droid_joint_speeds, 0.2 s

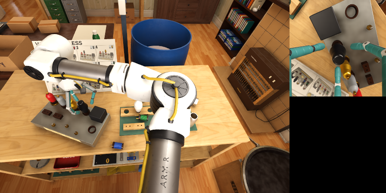R joints 105 47 -98 98 99 -88 -30, 628 -243 129, 2 4 -100, 17 98 5, 69, tips 0 -41 199, 35 20 199, -36 21 199. Torso joints 330. Base. Camera 185 -302 674, 50 -33 -80, -50 -87 4

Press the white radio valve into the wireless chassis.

[0.15, 0.15, 0.11, 0.02, 0.11, -0.22, -0.10, 0.61, 0.000, 0.000, 0.000, 0.000, 0.000, 0.000, 0.000, 0.000, 0.000, 0.000, 0.000, 0.000, 0.00]
